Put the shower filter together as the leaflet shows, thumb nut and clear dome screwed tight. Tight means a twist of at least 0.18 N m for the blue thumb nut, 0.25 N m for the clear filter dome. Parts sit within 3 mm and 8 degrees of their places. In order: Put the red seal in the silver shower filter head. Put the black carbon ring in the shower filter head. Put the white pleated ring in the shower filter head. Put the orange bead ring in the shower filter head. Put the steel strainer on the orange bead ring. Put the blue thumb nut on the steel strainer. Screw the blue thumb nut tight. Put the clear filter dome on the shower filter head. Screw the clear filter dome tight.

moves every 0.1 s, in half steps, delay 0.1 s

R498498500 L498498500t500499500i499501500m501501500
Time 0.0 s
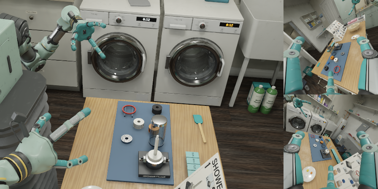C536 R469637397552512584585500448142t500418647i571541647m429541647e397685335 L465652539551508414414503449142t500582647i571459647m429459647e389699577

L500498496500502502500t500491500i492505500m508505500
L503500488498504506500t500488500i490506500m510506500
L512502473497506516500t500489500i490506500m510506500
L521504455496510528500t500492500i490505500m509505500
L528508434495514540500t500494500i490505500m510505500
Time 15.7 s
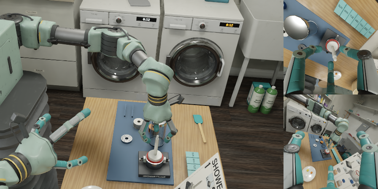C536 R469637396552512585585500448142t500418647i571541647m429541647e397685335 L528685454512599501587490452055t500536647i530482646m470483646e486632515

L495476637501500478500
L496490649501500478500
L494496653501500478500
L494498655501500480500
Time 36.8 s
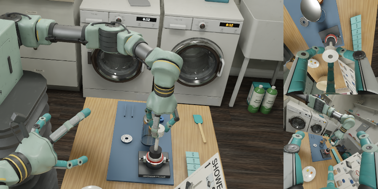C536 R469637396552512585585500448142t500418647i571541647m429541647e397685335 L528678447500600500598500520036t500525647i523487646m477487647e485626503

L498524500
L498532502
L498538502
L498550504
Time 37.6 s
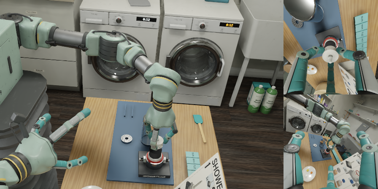C536 R469637396552512584585500448142t500418647i571541647m429541647e397685335 L529693447500600501598500520036t500525646i523486646m477487647e485635503

L496524504t500492497i491507496m511506496
Lt500497499i497502499m504502499
Lt500501500i501500500m499500500
L498498504t500502500i502499500m498499500
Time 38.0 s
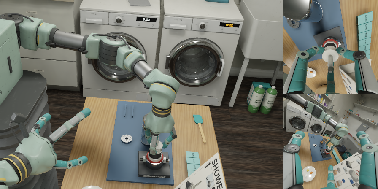C536 R469637396552512584585500448142t500418647i571541647m429541647e397685335 L529696447501600501598499520038t500526647i524486647m476486647e485637503

Lt500503500i503498500m497499500
Lt500504500i503498500m497498500
Lt500508500i506497500m493496500
Lt500507500
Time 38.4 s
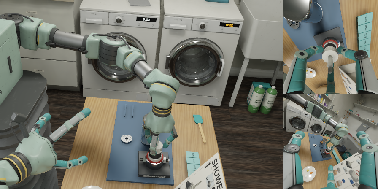C536 R469637397552512585585500448142t500418647i571541647m429541647e397685335 L529696447501600501598499520048t500531647i528484647m472484647e485637503

Lm496498500
hold
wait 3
L496488502t500501500
L496474502
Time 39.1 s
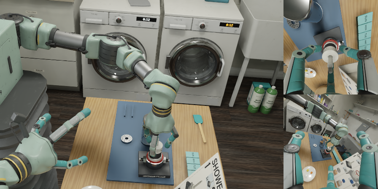C536 R469637396552512585585500448142t500418647i571541647m429541647e397685335 L529696447501600501598499520056t500536647i531482647m468482647e485637503

L496446504498506498500
L496420506498512494500
L497396514497520490500e503448520
L494388528497526486500e503440542
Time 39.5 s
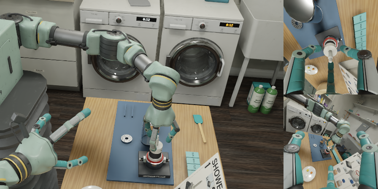C536 R469637396552512585585500448142t500418647i571541647m429541647e397685335 L529685448503600500599497514057t500537647i531482647m468482647e486631506

L492406559497530484500e503452578
L490430591499534484500e501466608
L488460625499536484500e495484639
L487480645501536484500e484496653
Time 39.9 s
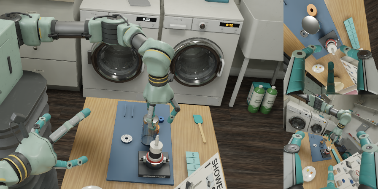C536 R469637396552512585585500448142t500418647i571541647m429541647e397685335 L528672460512599497599488496057t500537647i531482647m468482647e486624522

L486494655501536482500e474506658
L486502651501534482500
L487520633503534482500
L487546609503534482500
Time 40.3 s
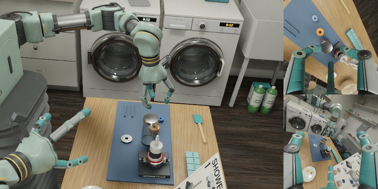C536 R469637397552512585585500448142t500418647i571541647m429541647e397685335 L526672484522597494594477476057t500537647i531482647m468482647e480626549

L491584573505534482500
L495612542505534482500
L495626518505532484500
L496622506505528484500
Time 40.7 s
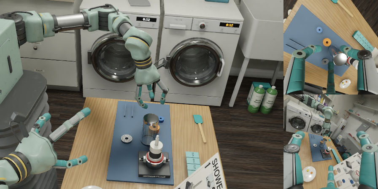C536 R469637397552512584585500448142t500418647i571541647m429541647e397685335 L525689494531595492585469458057t500537647i531482647m468482647e474636561

L496594500503522488500
L496562500503514490500
L496530502
L496514502
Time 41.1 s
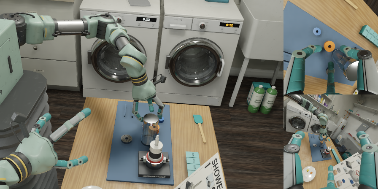C536 R469637397552512584585500448142t500418647i571541647m429541647e397685335 L525702494536593491578465449057t500537647i531482647m468482647e473644562

hold
hold
hold
hold
hold
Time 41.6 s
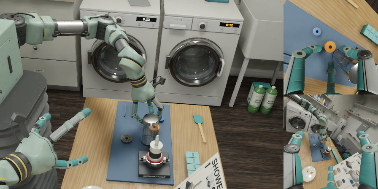C536 R469637397552512584585500448142t500418647i571541647m429541647e397685335 L525703494536593491578465449057t500537647i531482647m468482647e472645562

hold
L500496498
hold
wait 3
L500504502498502506500
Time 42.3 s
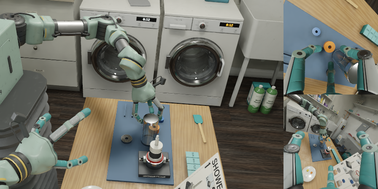C536 R469637397552512584585500448142t500418647i571541647m429541647e397685335 L525702493536593491578465449057t500537647i531482647m468482647e473645562

L504510502499502512500
L510522501498502524500
L516530499496502532500
L518536499495504540500
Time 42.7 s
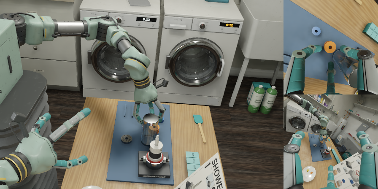C536 R469637397552512584585500448142t500418647i571541647m429541647e397685335 L527706493525596489581473448057t500537647i531482647m468482647e474646559

L518538499493504543500
L516536499492504539500
L514536499494502530500
L508530499497502520500
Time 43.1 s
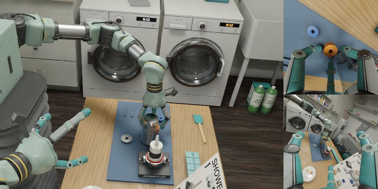C536 R469637397552512584585500448142t500418647i571541647m429541647e397685335 L529713493503599485584490447057t500537647i531482647m468482647e478647551

L502526500499500510500
hold
hold
hold
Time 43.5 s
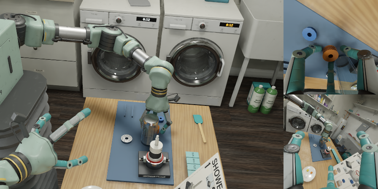C536 R469637397552512584585500448142t500418647i571541647m429541647e397685335 L530716492498599484585493447057t500537647i531482647m468482647e478649548

Lt500496500i496502500m505502500
Lt500488500i490506500m511506500
Lt500488500i490506500m511506500
L498498502t500488500i489506500m512507500
Lt500499499i498501499m503502498
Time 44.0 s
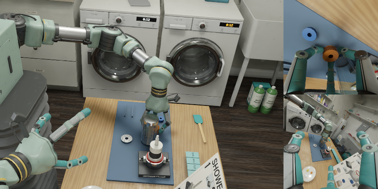C536 R469637397552512584585500448142t500418647i571541647m429541647e397685335 L530716492498599484585493447039t500527647i524486647m476486648e478649548

Lt500496497i493504496m508504495
Lt500492496i488507494m513507493
Lt500489496i486507494m514508494
hold
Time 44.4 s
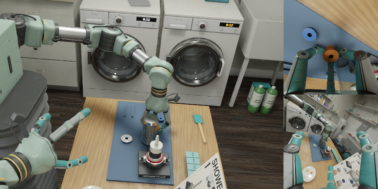C536 R469637397552512584585500448142t500418647i571541647m429541647e397685335 L530716493498599484585493447037t500527646i524487646m477487646e478649548

hold
L498492502
L498482502500500498500
L496460502499500490500
L494434502499498480500
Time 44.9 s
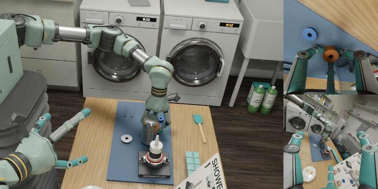C536 R469637397552512585585500448142t500418647i571541647m429541647e397685335 L530715493499599485585493447037t500526646i524487646m477487646e478648549

L492400503498498466500
L492374501497496454500
L490356501496496444500
L492354495496496442500
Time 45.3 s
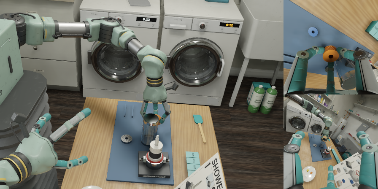C536 R469637397552512585585500448142t500418647i571541647m429541647e397685335 L530699493518597484582476448037t500526646i524487646m477487646e475640559

L490368475497496450500
L491394448498498466500
L492428410499500492500
L494458380501502518500
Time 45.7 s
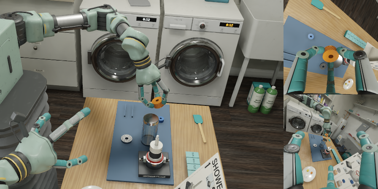C536 R468637397552512585585500448142t500418647i571541647m429541647e397685335 L529678488544588483574454450037t500526646i524487646m477487646e475632559

L497482358503502540500
L496496350503504554500
L495504354502504558500
L494506370501504554500
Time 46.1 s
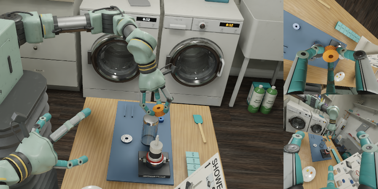C536 R469637396552512584585500448142t500418647i571541647m429541647e397685335 L529676465523596484581472449037t500526646i524487646m477487646e485627533

L494504404501504540500
L494502440500502524500
L496500472499502512500
L497500490498500506500
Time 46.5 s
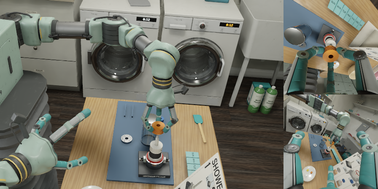C536 R469637396552512585585500448142t500418647i571541647m429541647e397685335 L528677449500599485584492447037t500526646i524487646m477487646e486625514

L500498498
hold
hold
L496498500
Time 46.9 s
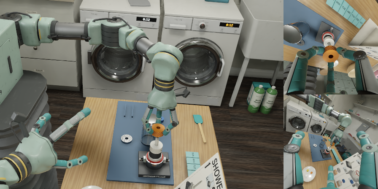C536 R469637397552512584585500448142t500418647i571541647m429541647e397685335 L528677448498599484585493447037t500526646i524487646m477487646e486626513

hold
hold
hold
hold
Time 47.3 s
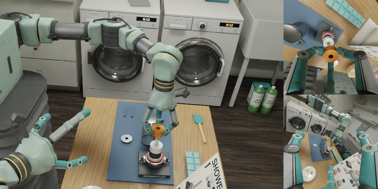C536 R469637396552512585585500448142t500418647i571541647m429541647e397685335 L528677447498599484585493447037t500526646i524487646m477487646e486626513

hold
hold
hold
L496496504
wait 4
L498502502502500500500
L498506500i486507494m512508495
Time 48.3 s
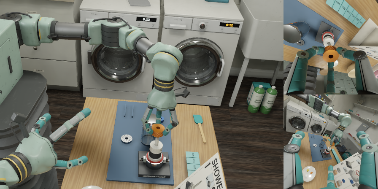C536 R469637396552512585585500448142t500418647i571541647m429541647e397685335 L528677448498599484585493447037t500526646i524487646m477487646e486626513

L498516500504500500500
L498524500
L498534502
L498540502e501538492
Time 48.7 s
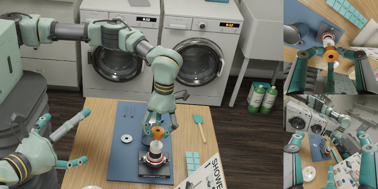C536 R469637396552512584585500448142t500418647i571541647m429541647e397685335 L528681447498599486585494447037t500526646i523487646m477487646e486627512

L498546504e500540496
L498548504500500498500
L496538504
L496524502t500493497i490505496m509506496
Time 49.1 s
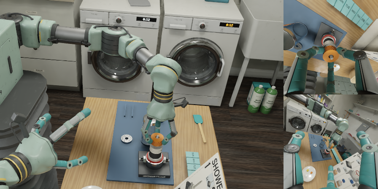C536 R469637396552512584585500448142t500418647i571541647m429541647e397685335 L528689447499599486585494447037t500526646i523487646m477487646e486633512

L496510502500500500500t500498499i496502499m503502499
Lt500501500i501500500m499500500
Lt500502500i502499500m498499500
Lt500503500i503498500m498498500
Lt500504500i504498500m497498500
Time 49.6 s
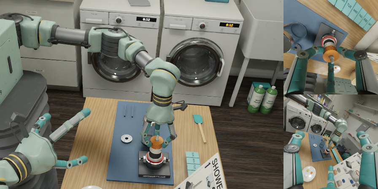C536 R469637396552512584585500448142t500418647i571541647m429541647e397685335 L528690447499599486585494447041t500528646i525486646m475486647e486634512

Lt500507500i506496500m494496500
hold
Li503498500
hold
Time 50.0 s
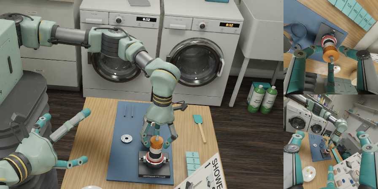C536 R469637396552512585585500448142t500418647i571541647m429541647e397685335 L528691447499599486585494447054t500535646i530482646m470483647e486634512

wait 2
L498488504t500501500
L496476504500498498500
L489454511500488496500
L477438522498476494500
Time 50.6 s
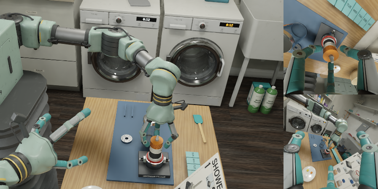C536 R469637396552512585585500448142t500418647i571541647m429541647e397685335 L528689447499599486585493448056t500536646i531482646m469482647e486633513

L459430545497458490500
L438432566495444486500
L419448585491432485500
L410468596489426483500e480520630
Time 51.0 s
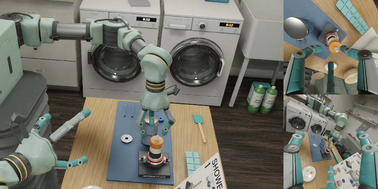C536 R469637396552512585585500448142t500418647i571541647m429541647e397685335 L522678454509599486594487469056t500537646i531482646m469482647e485629529

L412506594485424483500
L419542583483424483500
L429582573479424483500
L438608562475426484500
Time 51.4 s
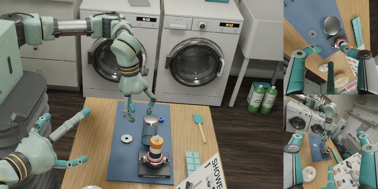C536 R469637397552512585585500448142t500418647i571541647m429541647e397686335 L508680469526595485596476513056t500537646i531482646m469482647e480638547

L445616556473432486500e458594565
L453608547475440486500e463566552
L464580536479456489500e473532540
L473554524486470493500e484516525
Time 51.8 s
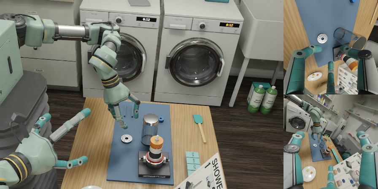C536 R469637397552512585585500448142t500418647i571541647m429541647e397685335 L500698477541590485581472551056t500537646i531482646m469482647e474651557

L485528513492484497500e493504510
L492512507e498498502
hold
hold
